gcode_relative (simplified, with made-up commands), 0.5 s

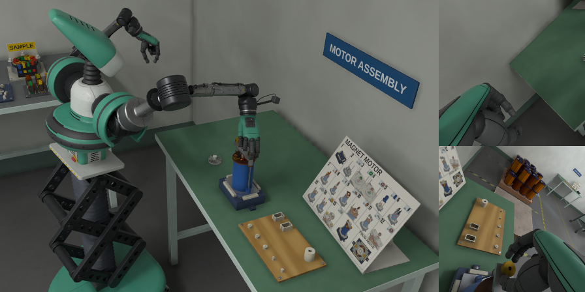R 374 -528 234, 0 1 -100, -56 -83 -1, 28, tips 15 25 124, 24 67 125, 6 68 125, -10 40 63, -21 40 55. L 410 184 338, -1 0 -100, -91 42 1, 8, tips 15 -31 124, 15 -63 126, 7 -44 74, -10 -40 66, -22 -39 59. Base. Camera -631 -1512 1161, 55 64 -54, 77 -64 3

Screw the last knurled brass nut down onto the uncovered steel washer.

T1 G91 G1 X3.4 Y4.1 Z0.0 A-0.1 B-0.2 C60.5 S27.5
T1 M100 (ring) 0.1 -0.4 2.3
T1 M100 (little) -0.4 0.0 2.5
T2 G91 G1 X0.0 Y0.0 Z0.0 A0.0 B0.0 C0.0 S7.3
